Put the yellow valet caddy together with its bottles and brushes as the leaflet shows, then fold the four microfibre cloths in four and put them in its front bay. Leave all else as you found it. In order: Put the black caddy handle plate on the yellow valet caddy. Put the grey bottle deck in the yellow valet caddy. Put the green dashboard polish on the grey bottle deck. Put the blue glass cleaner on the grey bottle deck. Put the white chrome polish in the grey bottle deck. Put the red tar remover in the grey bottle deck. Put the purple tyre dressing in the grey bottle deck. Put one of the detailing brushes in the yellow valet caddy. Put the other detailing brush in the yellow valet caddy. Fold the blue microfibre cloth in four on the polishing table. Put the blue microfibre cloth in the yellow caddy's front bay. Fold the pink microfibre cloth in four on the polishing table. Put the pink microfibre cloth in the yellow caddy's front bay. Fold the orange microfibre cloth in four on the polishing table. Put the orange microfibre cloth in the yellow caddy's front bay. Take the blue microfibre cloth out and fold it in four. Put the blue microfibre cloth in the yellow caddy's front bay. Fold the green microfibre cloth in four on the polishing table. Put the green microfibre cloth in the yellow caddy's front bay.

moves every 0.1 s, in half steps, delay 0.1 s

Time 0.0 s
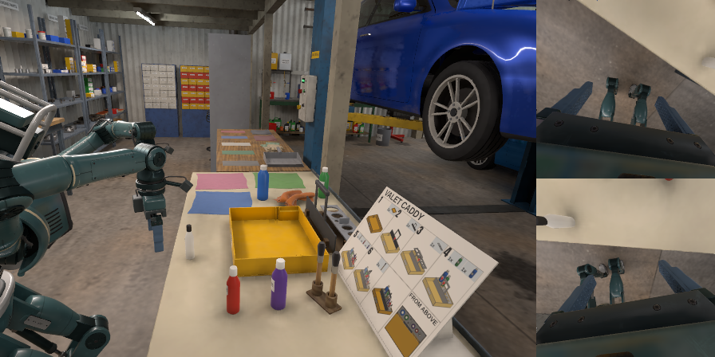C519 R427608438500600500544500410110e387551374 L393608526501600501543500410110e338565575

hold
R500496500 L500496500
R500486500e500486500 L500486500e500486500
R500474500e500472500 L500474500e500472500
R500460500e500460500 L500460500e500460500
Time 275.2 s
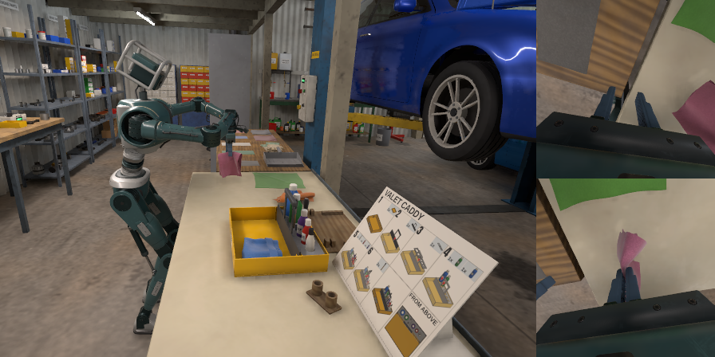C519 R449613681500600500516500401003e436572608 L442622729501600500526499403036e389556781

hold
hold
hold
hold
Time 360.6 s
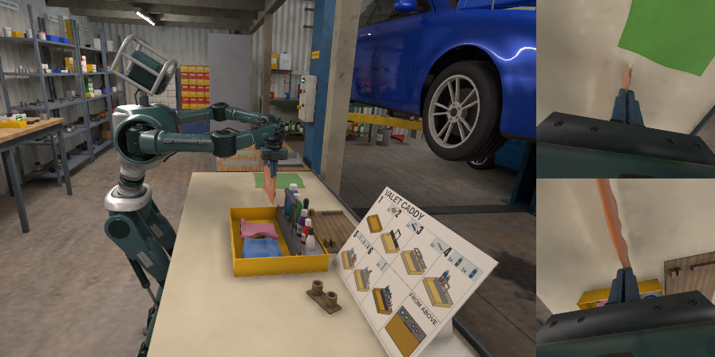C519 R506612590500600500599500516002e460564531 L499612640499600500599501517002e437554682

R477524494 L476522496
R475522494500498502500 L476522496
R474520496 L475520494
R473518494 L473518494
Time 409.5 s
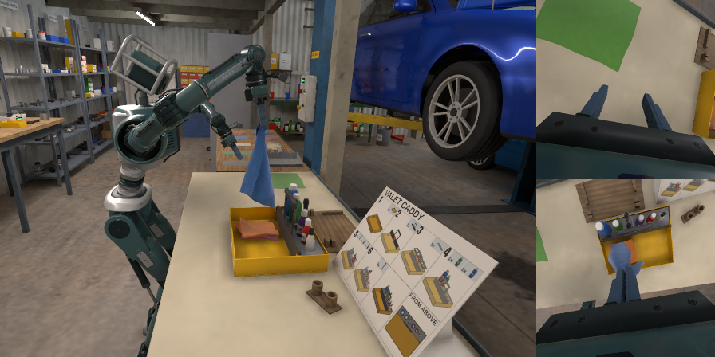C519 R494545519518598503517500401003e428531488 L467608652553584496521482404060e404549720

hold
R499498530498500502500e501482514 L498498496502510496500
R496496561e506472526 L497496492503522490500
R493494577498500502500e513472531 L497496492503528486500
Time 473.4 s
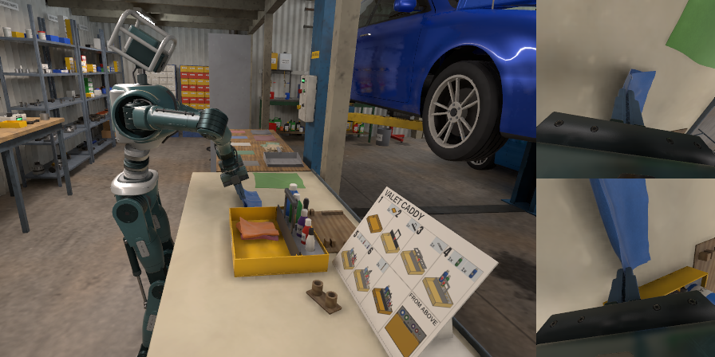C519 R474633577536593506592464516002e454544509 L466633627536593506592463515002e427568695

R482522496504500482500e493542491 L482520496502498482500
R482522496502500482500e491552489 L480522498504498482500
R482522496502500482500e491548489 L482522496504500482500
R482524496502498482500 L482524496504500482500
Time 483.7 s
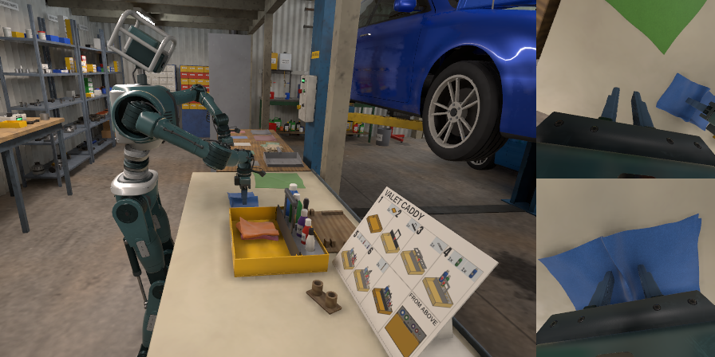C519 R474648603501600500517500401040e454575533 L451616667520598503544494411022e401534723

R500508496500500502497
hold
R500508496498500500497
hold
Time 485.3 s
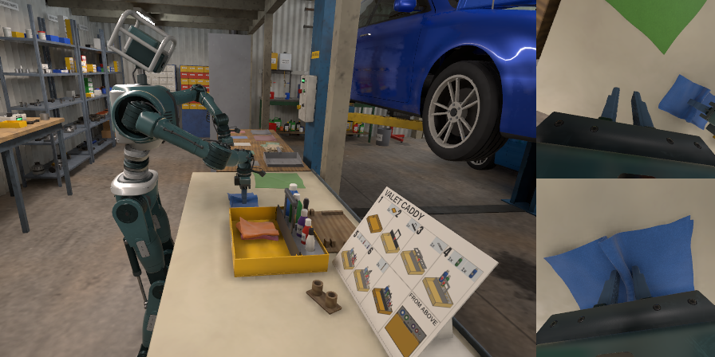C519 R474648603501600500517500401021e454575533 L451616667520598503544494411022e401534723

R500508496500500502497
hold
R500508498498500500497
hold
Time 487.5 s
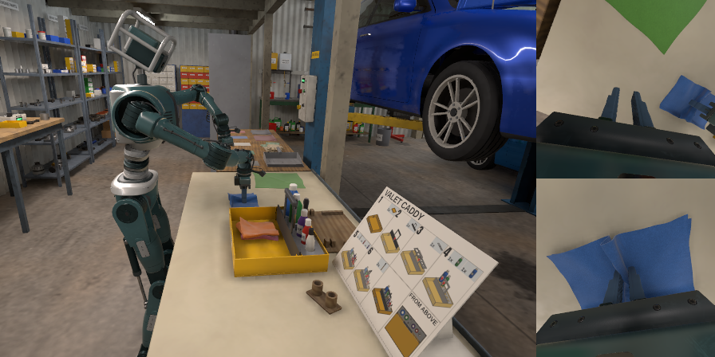C519 R474648603501600500517500401012e454575533 L451616667520598503544494411022e401534723

R500506498
hold
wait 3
R498486498
R498464498498502500500
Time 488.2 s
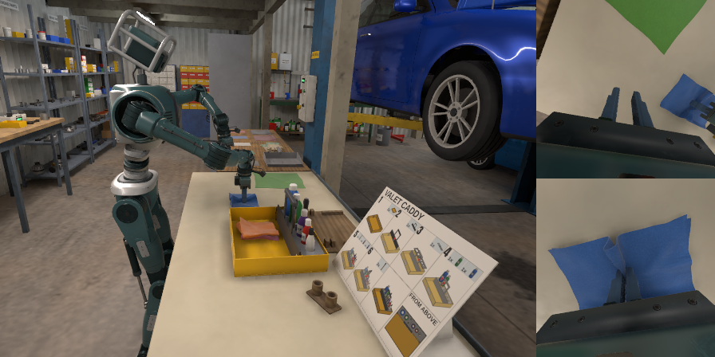C519 R474648603500600501517501401004e454575532 L451616667520598503544494411022e401534723

R502448500
R500446500
R500448500
R500448500
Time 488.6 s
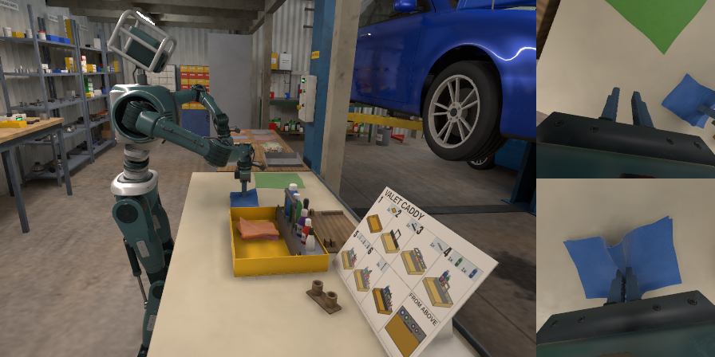C519 R474639603500600500516500401004e455572531 L451616667520598503544494411022e401534723

R500448500
R500448500
R500448498e508472495
R502448498e508470495
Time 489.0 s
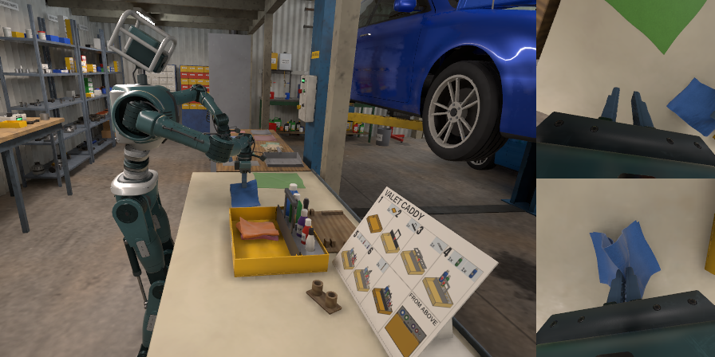C519 R474628603500600500516500401004e456567530 L451616667520598503544494411022e401534723

R502448496e508470497
R502450496
R501448494
R504452496
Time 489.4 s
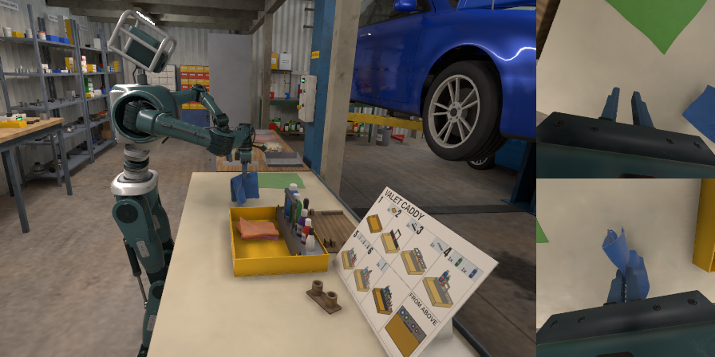C519 R474617602500600500516500401004e458561529 L451616667520598503544494411022e401534723

R504468496
hold
hold
hold
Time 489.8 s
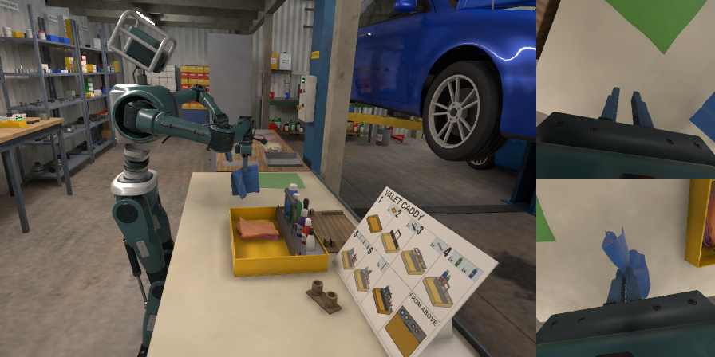C519 R474610601500600500516500401004e458558528 L451616667520598503544494411022e401534723

hold
hold
hold
hold
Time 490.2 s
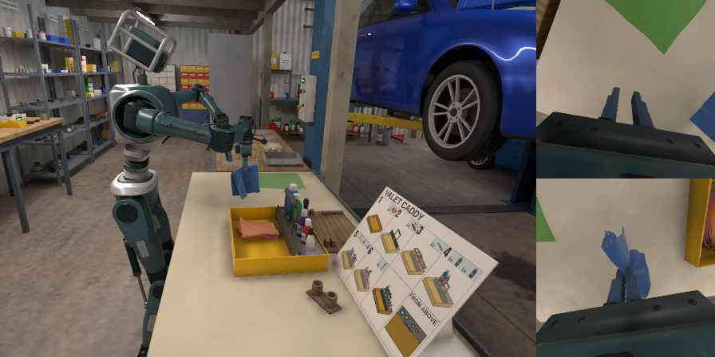C519 R474610601500600500516500401004e458558528 L451616667520598503544494411022e401534723

hold
hold
R506478479
R512456459
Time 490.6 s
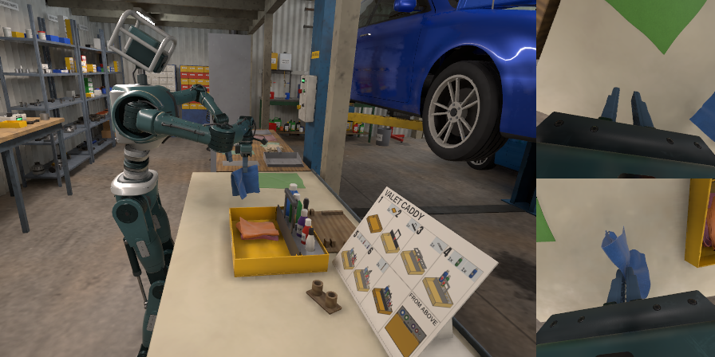C519 R474610601500600500516500401004e458558528 L451616667520598503544494411022e401534723

R517452444
R514464440
R516476432
R515486428
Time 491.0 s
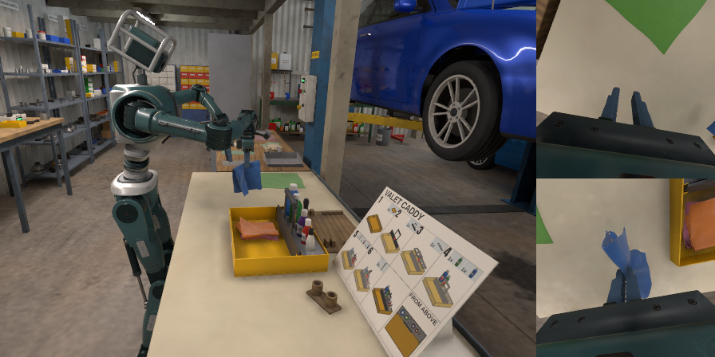C519 R477602591500600500516500401004e457554519 L451616667520598503544494411022e401534723

R517492424
R515494424
R515494424e472488442
R515494426
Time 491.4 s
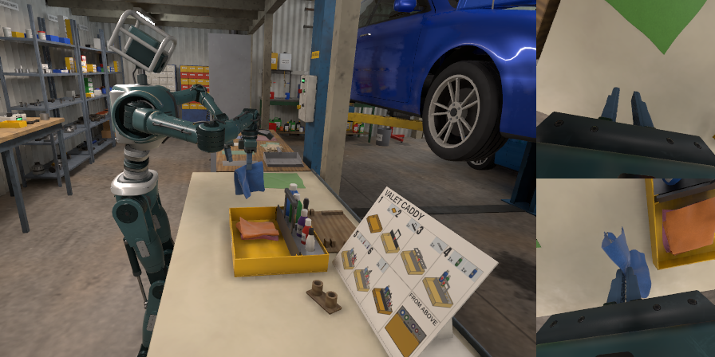C519 R480600575500600500516500401004e452553506 L451616667520598503544494411022e401534723

R515496426
R515498424
R515500424
R515500422
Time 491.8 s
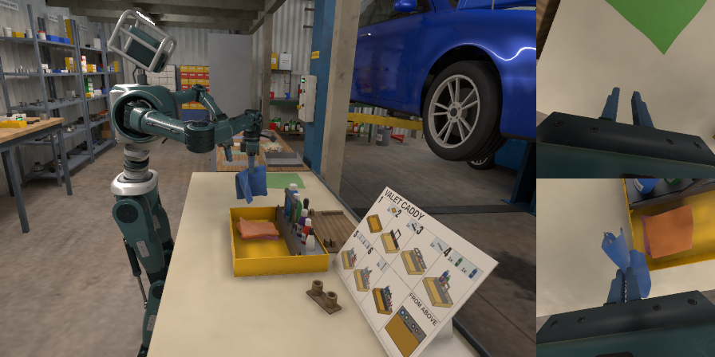C519 R483599560500600500517500401004e445551496 L451616667520598503544494411022e401534723

R513502424
R513500424
R515500424
R515500424
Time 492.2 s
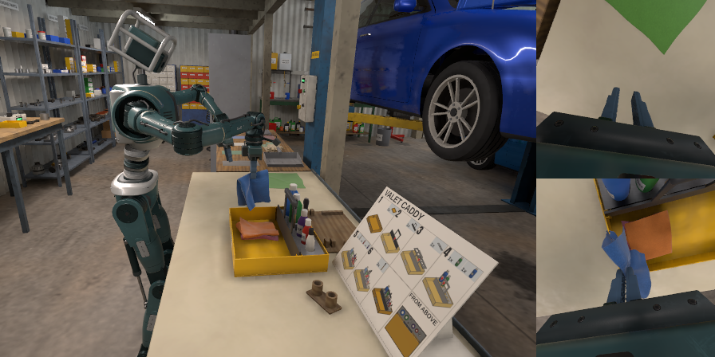C519 R486599544500600499517499401004e438551487 L451616667520598503544494411022e401534723

R515502424
R513502424e467488471
R513500422
R513498422
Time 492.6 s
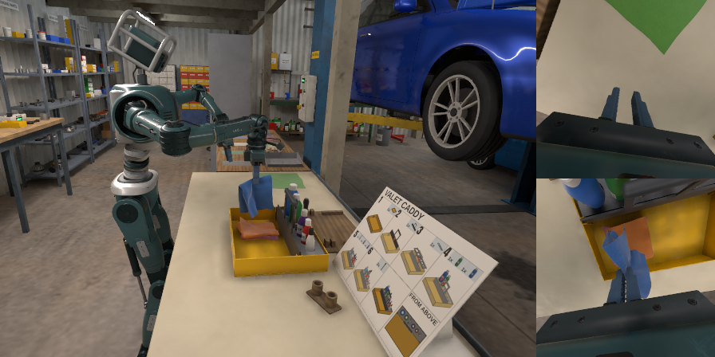C519 R489599528500600499516499401004e431550481 L451616667520598503544494411022e401534723

R513500424
R515502424
R515500426
R513500424
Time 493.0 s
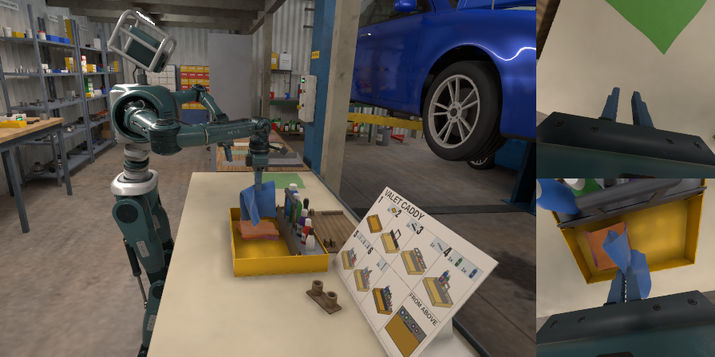C519 R492599512500600499517499401004e426549477 L451616667520598503544494411022e401534723

R513506424
R513514424
R513518426
R513518426
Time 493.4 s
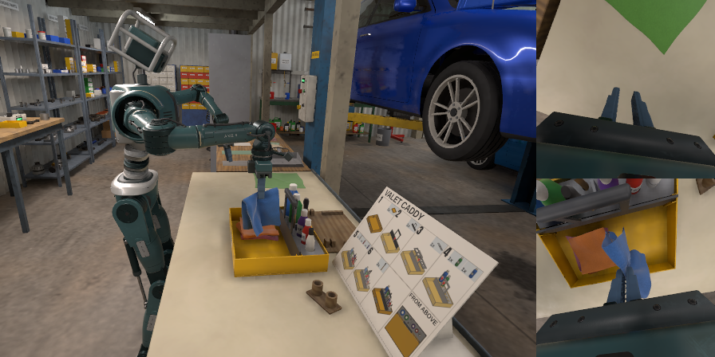C519 R494601496500600499517499401004e423549475 L451616667520598503544494411022e401534723

R513520428
R512526435
R511542445
R508552457
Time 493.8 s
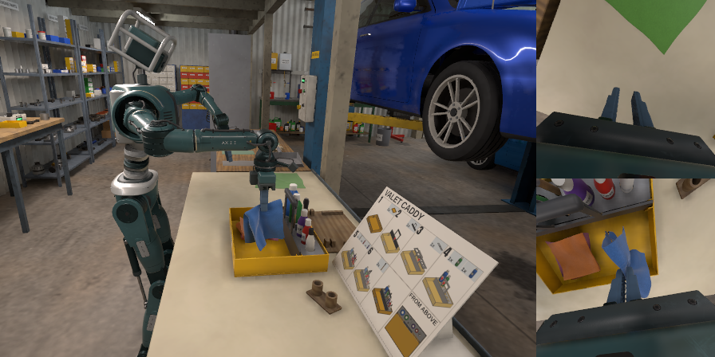C519 R497605481500600499516499401004e422550474 L451616667520598503544494411022e401534723

R504538474
R501514490
R500500500500500498500
hold
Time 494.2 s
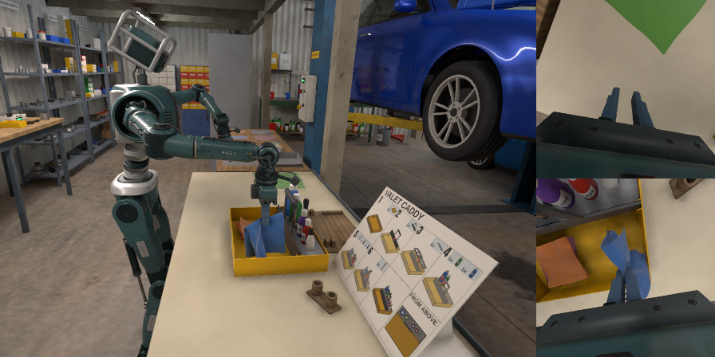C519 R498612475500600499517499401004e423552475 L451616667520598503544494411022e401534723

hold
hold
hold
hold
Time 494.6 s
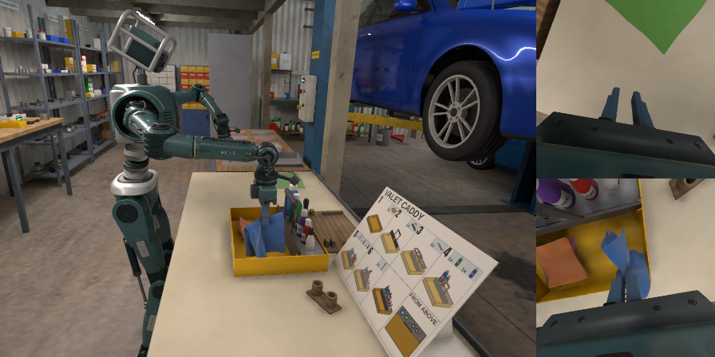C519 R498612476500600499517499401004e423552475 L451616667520598503544494411022e401534723

hold
hold
hold
hold
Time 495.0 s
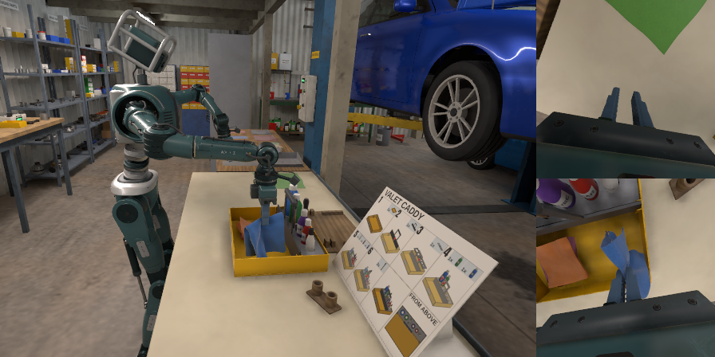C519 R498612476500600499517499401004e423552475 L451616667520598503544494411022e401534723

hold
R502512500
R504524498e506498503
R504530502502500502500
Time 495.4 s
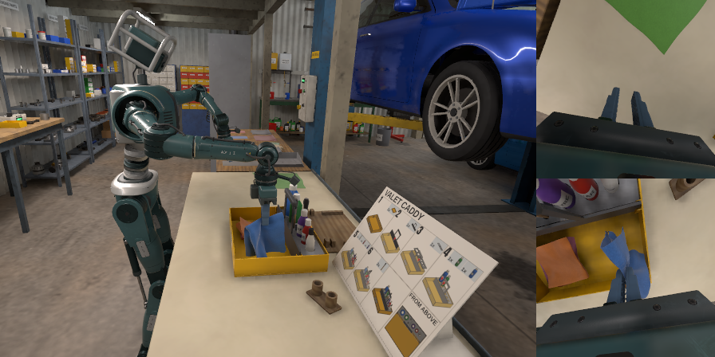C519 R498613476500600499516499401004e423552475 L451616667520598503544494411022e401534723

R503526506
R499526512500500500500
R496522518498500498500
R496518522494500499500
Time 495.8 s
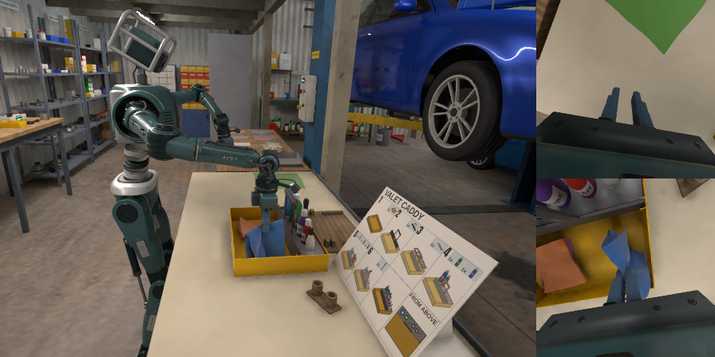C519 R498619477500600500516500401004e424552476 L451616667520598503544494411022e401534723

R496516522492500499500
R496516524494500499500
R496516522494500499500
R496516522490500499500
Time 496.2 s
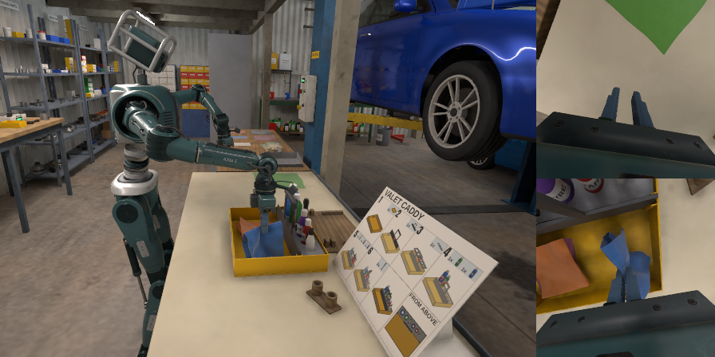C519 R497623481501600496517496401004e424553476 L451616667520598503544494411022e401534723

R496516522488500497500
R496516520486500497500
R496518518486500497500
R496518520486500497500
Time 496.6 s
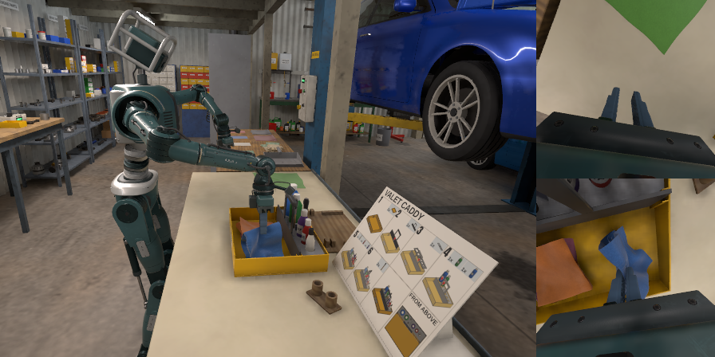C519 R497626486502599487516487402004e424554476 L451616667520598503544494411022e401534723

R496518520486500497500
R498516520484500498500
R498518518482500498500
R496518518482500498500
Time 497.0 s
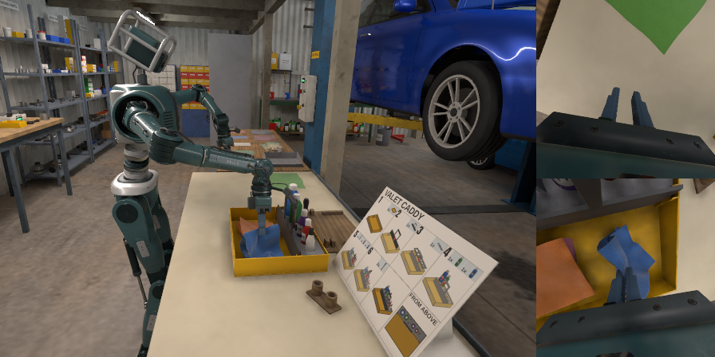C519 R496630490504597477516476404004e426556478 L451616667520598503544494411022e401534723

R496518518482500498500
R496516520482500498500
R496516518482500498500
R498516518482500496500
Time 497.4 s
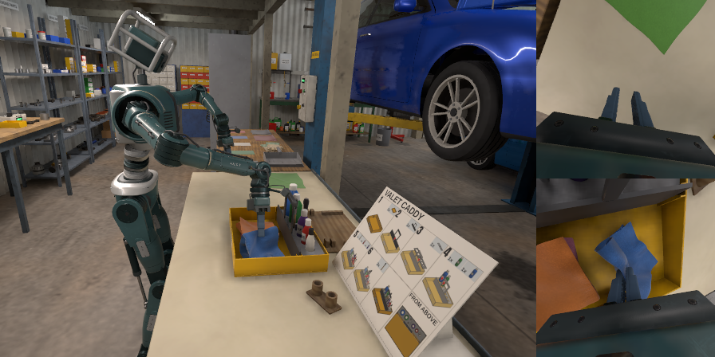C519 R495633494506593464515463408004e429558480 L451616667520598503544494411022e401534723

R498518516482500496500
R498518518480498496500
R496516518480500498500
R496516518480500498500
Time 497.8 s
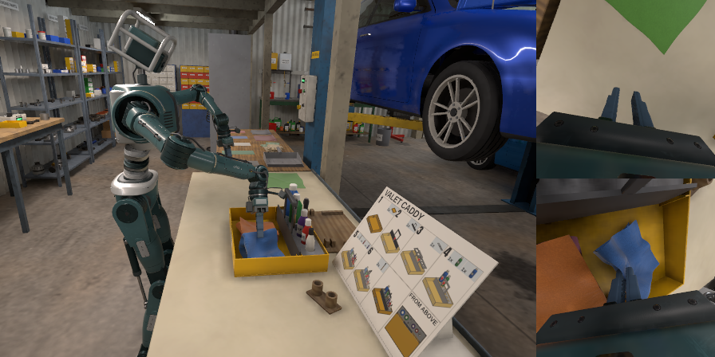C519 R495637498509587451514451414004e433561484 L451616667520598503544494411022e401534723

R498516518482500496500
R498518518482500496500
R496516518484500498500
R497508512
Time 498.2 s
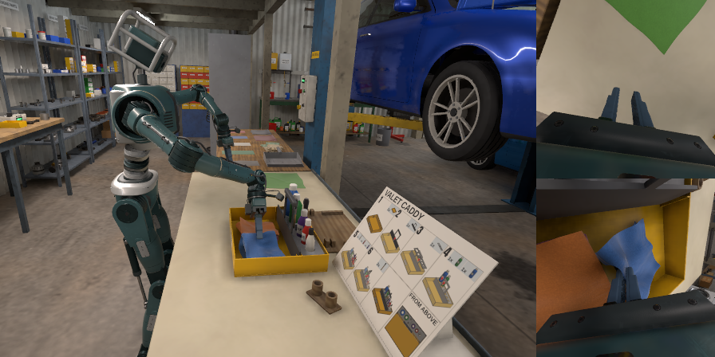C519 R494640502510579440513439422004e437565490 L451616667520598503544494411022e401534723

hold
R500500500500500500500
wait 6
R502498498500500500516
R502498496
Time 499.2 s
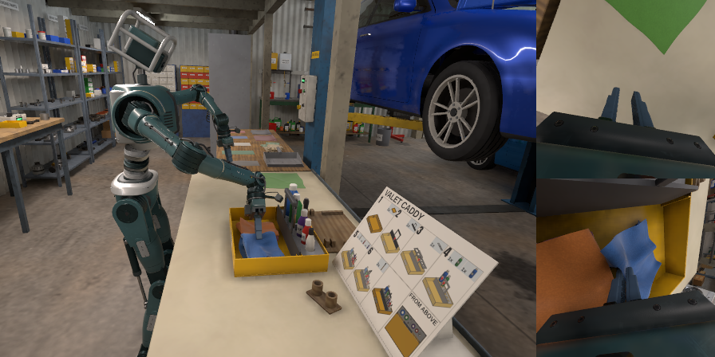C519 R494642503511577437513436424004e439567492 L451616667520598503544494411022e401534723

R502496496
R500496496
R500496496
R500498496
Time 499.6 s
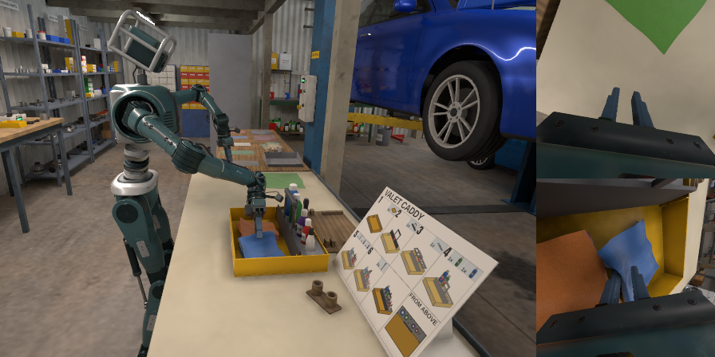C519 R494641503511577437513436424020e438566491 L451616667520598503544494411022e401534723

R502498498
hold
hold
hold
R497486512e506488501
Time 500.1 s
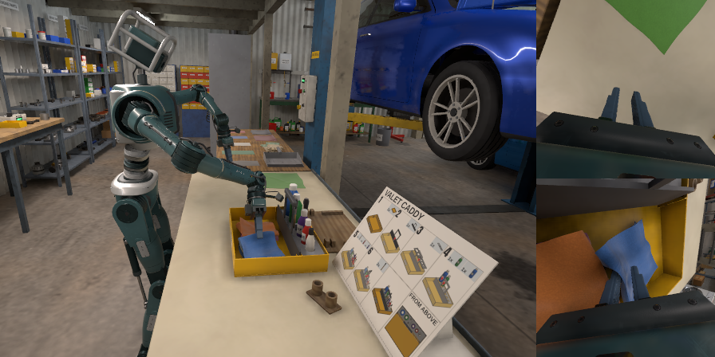C519 R494640502511577437513436424020e438566491 L451616667520598503544494411022e401534723

R494472523
R494464525506500501500
R494466517512500503500
R497468508518500502500
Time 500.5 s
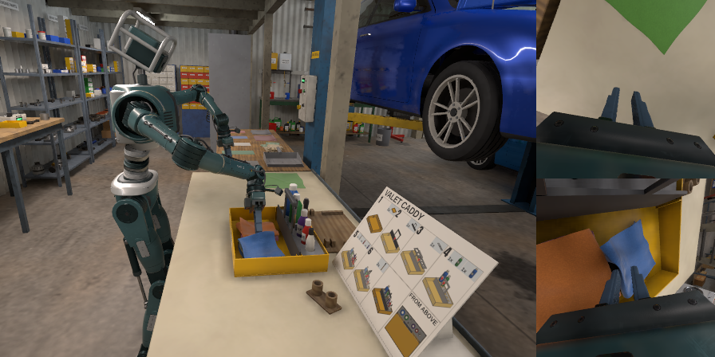C519 R493635506510578439513438423020e439563491 L451616667520598503544494411022e401534723

R498472502524500504500
R500472498529502505500
R500472496531500505500
R501474490531500505500
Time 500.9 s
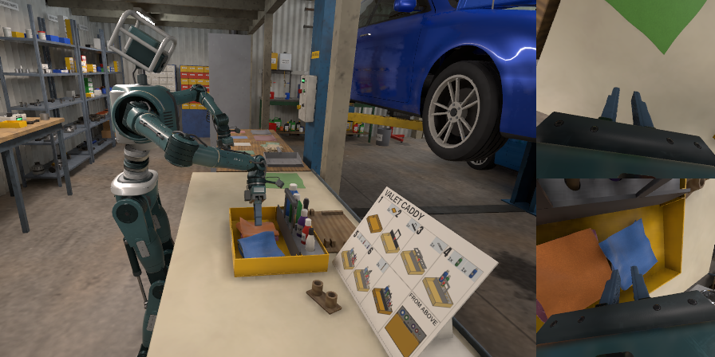C519 R493629506508588454514453413020e435559485 L451616667520598503544494411022e401534723

R502478482531500505500
R506480475529500505500
R507480471529500505500
R507478471529500505500
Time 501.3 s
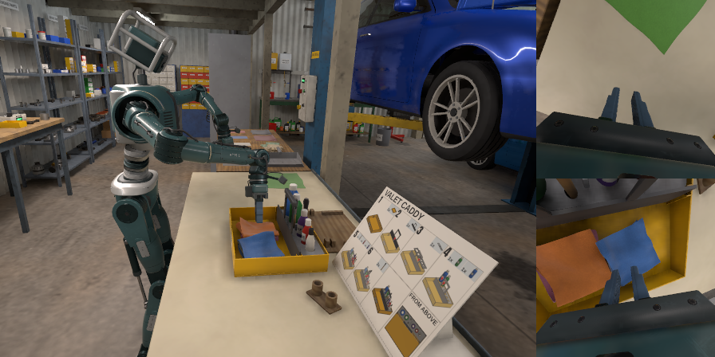C519 R493624502505596474516473405020e429556479 L451616667520598503544494411022e401534723

R507478469531500505500
R507478469531500505500
R507480471528500503500
R504486482516500502500
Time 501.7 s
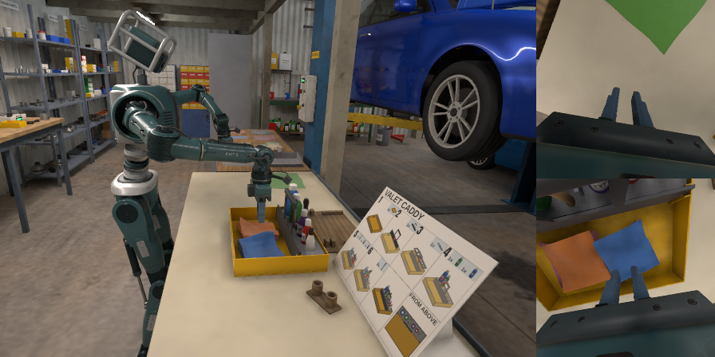C519 R495619496501600495517495402020e424553476 L451616667520598503544494411022e401534723

hold
R502500500500500500500
hold
hold
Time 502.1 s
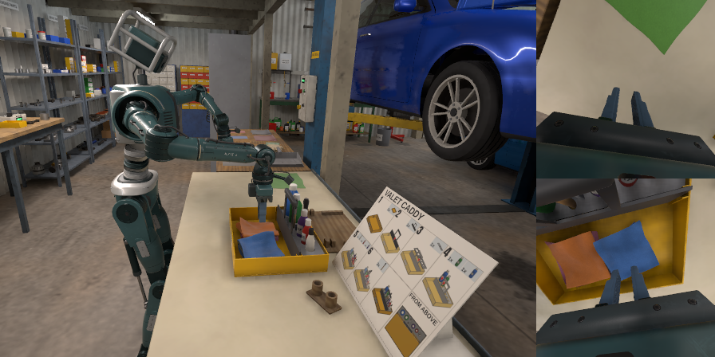C519 R495618494500600500517500401020e423553475 L451616667520598503544494411022e401534723

hold
R501508490501500490500
R504514480504500480500
R505516471506500473500
R506516473506500473500
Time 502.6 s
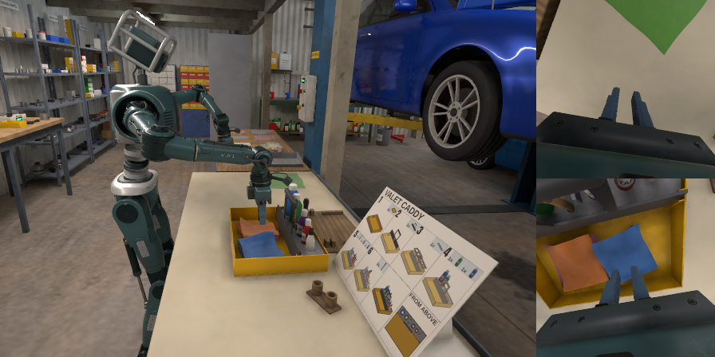C519 R496620492507600501517500401020e420553473 L451616667520598503544494411022e401534723

R506516475503500472500
R506516475503500472500
R508514473506500473500
R508514473506500473500
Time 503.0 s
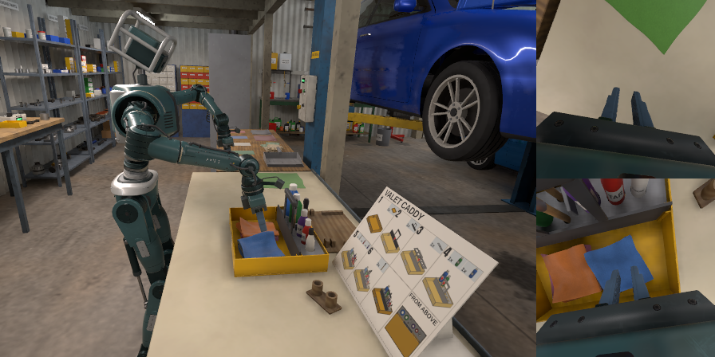C519 R497623487527596504517499401020e411551469 L451616667520598503544494411022e401534723

R506514473506502473500
R504512476504500476500
R502508484502500484500
hold
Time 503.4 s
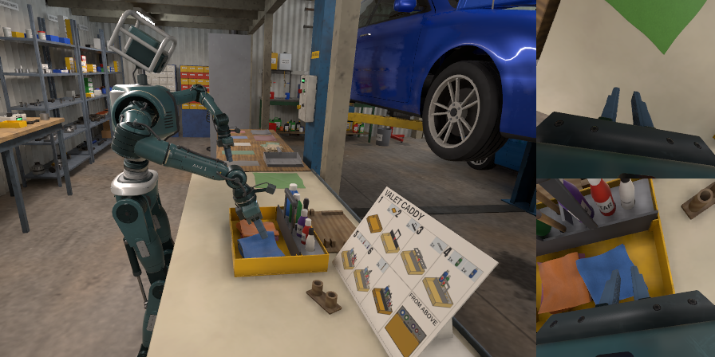C519 R498626482544589507517500401020e405549467 L451616667520598503544494411022e401534723

hold
hold
hold
R491486533500500502516 L505500514502502500514e496492500
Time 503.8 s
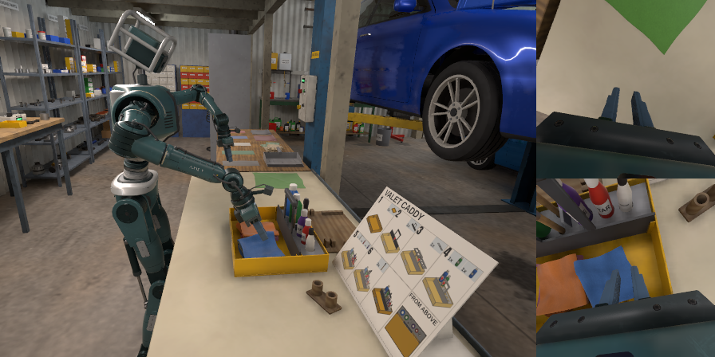C519 R498626481547588508516500401020e404549467 L451616667520598503544494411022e401534723

R480474568 L511500527
R474466587498500504500 L513500533502504500500
R474466583498500504500 L513500533504504500500
R476468583500498504500 L513498533504504500500e488510505
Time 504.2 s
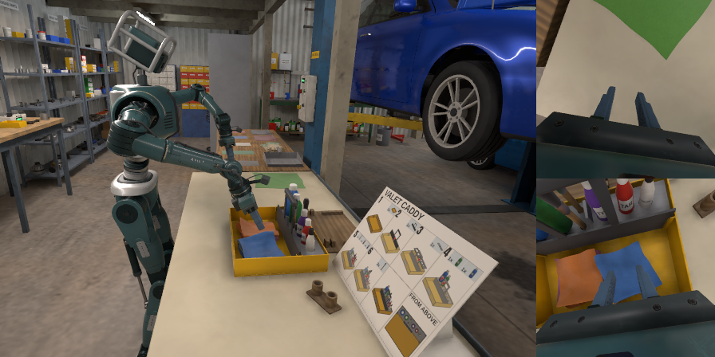C519 R494621494545589507516499401036e403548466 L453616672520598504542495409036e399533723

R478472584500498504500 L513498533504504500500e481518512
R480482590500494502500 L511500531502504500500
R485494592500490500500 L513502533502504500500
R487502594502488500500 L513500531502504500500
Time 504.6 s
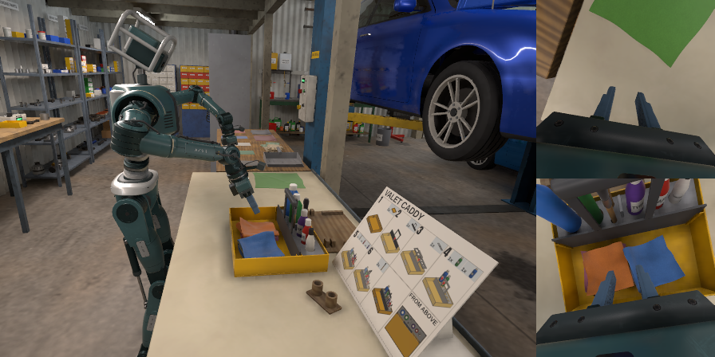C519 R490616512544590508519500402036e405548467 L456616679520598506540497408036e396536725

R487502592502488500500 L513500533504502502500
R485500594500486500500e542518518 L513500533504504502500
R485500594500486498500e546514522 L513500531504504500500
R487500594500486498500e549520526 L513502531
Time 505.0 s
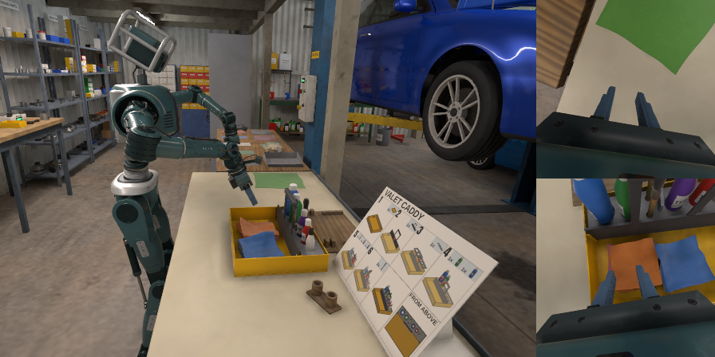C519 R487616532543589512528500404036e412552470 L459616685520598507537500407036e394536726

R487502592502488500500e549526530 L515504529502502500500
R485502594502488500500e554526537 L519508526
R487500594500488498500 L522512522500502500500
R485500594500486498500 L524514522500502498500
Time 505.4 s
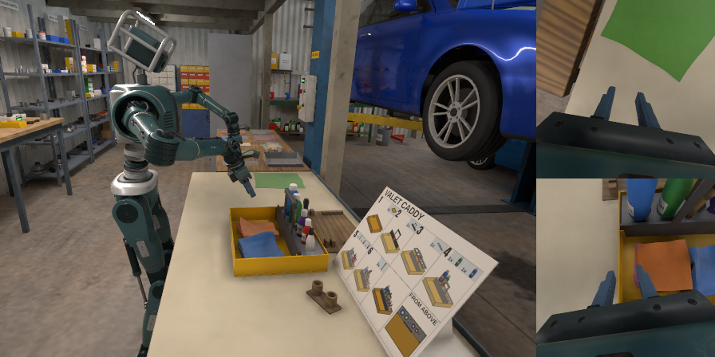C519 R484616551543589517536500407036e423557476 L462617691520598508536501407036e393537726

R485500594500486498500 L524512522
R485500594502486500500 L522512522
R487500592502488500500 L522512520500502500500
R487500592500488498500 L522514522
